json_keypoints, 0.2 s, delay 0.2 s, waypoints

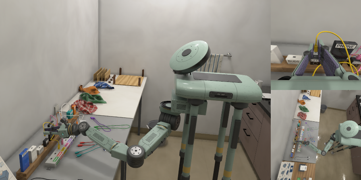R 964 151 955, 98 -2 -20, 0 -100 8, 11. Base. Camera 280 1556 1734, 10 -94 -31, -99 -12 4
{"arm": {"points": [846.7, 153.6, 979.1, 964.2, 166.8, 953.5, 964.1, 135.8, 955.9]}, "base": [0.0, 0.0, 0.000]}

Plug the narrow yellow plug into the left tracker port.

{"arm": {"points": [845.9, 146.8, 970.9, 963.5, 156.2, 946.5, 963.4, 136.2, 946.6]}, "base": [-0.2, -0.3, 0.000]}
